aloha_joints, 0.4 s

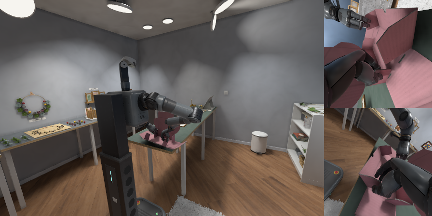R joints 27 69 -66 127 68 -36 -27, 380 -90 74, 1 1 -100, 13 99 1, 24, tips 17 27 123, 25 67 124, 6 68 124, -13 40 67. L joints 13 49 -48 111 52 -33 -64, 512 130 52, 58 -6 -81, 11 99 0, 0, tips 17 -38 123, 24 -52 124, 6 -51 125, -14 -43 57. Torso joints 757. Base. Camera -655 -731 649, 82 53 -20, 53 -85 -4
[0.226, 0.863, -0.832, 1.937, 0.902, -0.578, -1.119, 0.00, 0.017, -0.038, 0.123, 0.024, -0.052, 0.124, 0.006, -0.051, 0.125, -0.014, -0.043, 0.057, 0.464, 1.207, -1.148, 2.216, 1.190, -0.621, -0.474, 0.25, 0.017, 0.027, 0.123, 0.025, 0.067, 0.124, 0.006, 0.068, 0.124, -0.013, 0.040, 0.067, 0.757, 0.000, 0.000, 0.000]

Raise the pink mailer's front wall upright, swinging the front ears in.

[0.225, 0.861, -0.832, 1.930, 0.903, -0.572, -1.125, 0.00, 0.026, -0.069, 0.107, 0.023, -0.038, 0.117, 0.006, -0.038, 0.117, -0.013, -0.043, 0.057, 0.458, 1.204, -1.150, 2.212, 1.176, -0.616, -0.467, 0.24, 0.017, 0.029, 0.123, 0.025, 0.066, 0.124, 0.006, 0.066, 0.124, -0.013, 0.040, 0.067, 0.757, 0.000, 0.000, 0.000]
